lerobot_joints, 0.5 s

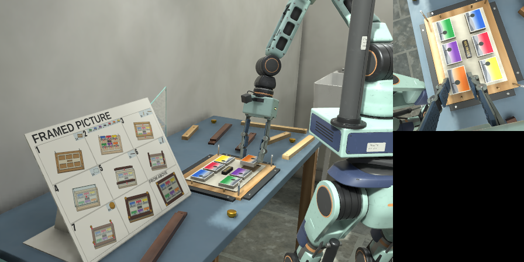R joints -14 41 46 136 -40 16 -51, 147 324 54, -24 19 -95, 61 79 0, 45. Torso joints 384. Base. Camera -1103 680 516, 95 -13 -29, -13 -99 2
{"j1.pos": -14.2, "j2.pos": 41.0, "j3.pos": 45.9, "j4.pos": 136.1, "j5.pos": -40.0, "j6.pos": 16.0, "j7.pos": -51.3, "grip.pos": 33, "t1.pos": 384.5, "forward.pos": 0.0, "left.pos": 0.0, "turn_left.pos": 0.0}

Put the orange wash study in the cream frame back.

{"j1.pos": -16.1, "j2.pos": 41.5, "j3.pos": 43.9, "j4.pos": 136.0, "j5.pos": -41.0, "j6.pos": 14.8, "j7.pos": -50.7, "grip.pos": 25, "t1.pos": 384.5, "forward.pos": 0.0, "left.pos": 0.0, "turn_left.pos": 0.0}
